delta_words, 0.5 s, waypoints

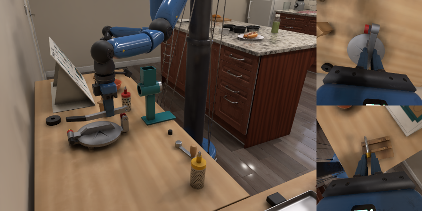R -326 471 1516, 1 82 -57, -100 0 -2, 15. L -183 426 799, 0 100 2, 42 2 -91, 15. Base. Camera 532, 0 45 89, 100 1 0

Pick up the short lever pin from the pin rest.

R right 0 tipaway 0 close 15 L left 2 down 2 tipnear 1 cw 2 close 15 B500500500
